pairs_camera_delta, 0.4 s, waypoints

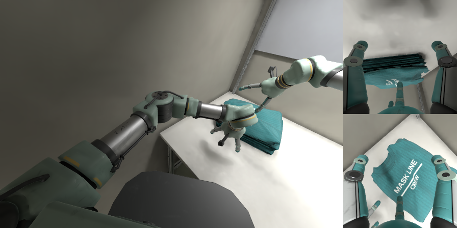R 451 -94 618, -4 23 97, 83 54 -10, 142, tips 0 -82 147, 70 41 147, -71 41 147. L 298 107 593, 26 43 87, -94 -11 33, 142, tips 0 82 146, 71 -41 147, -71 -41 147. Base. Camera 591, 0 -72 -70

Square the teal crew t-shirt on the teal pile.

R: position x=+28 y=-3 z=-36 rotation rx=+0.0 ry=+7.4 rz=-7.8 grip=-1 index index_x=+0 index_y=+0 index_z=+0 middle middle_x=+0 middle_y=+0 middle_z=+0 | L: position x=+0 y=+0 z=+0 thumb thumb_x=+0 thumb_y=+0 thumb_z=+1 index index_x=+0 index_y=+0 index_z=+0 middle middle_x=+0 middle_y=+0 middle_z=+0 | base forward=+0 left=+0 turn_left=+0.0
